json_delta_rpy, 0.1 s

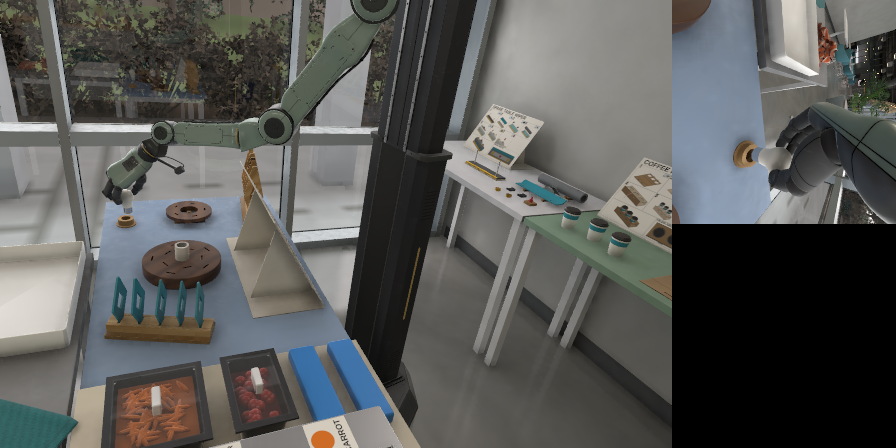R 617 -452 872, 4 -60 -80, 94 29 -18, 35, tips 20 27 149, 31 82 150, 8 80 150, -14 52 67. Base. Camera 815 974 1486, -52 -73 -44, -84 53 11

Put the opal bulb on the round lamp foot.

{"arm": {"position": {"x": -6.3, "y": 20.4, "z": 3.4}, "rotation": {"roll": 0.7, "pitch": 1.2, "yaw": 5.9}, "grip": 0.18}}
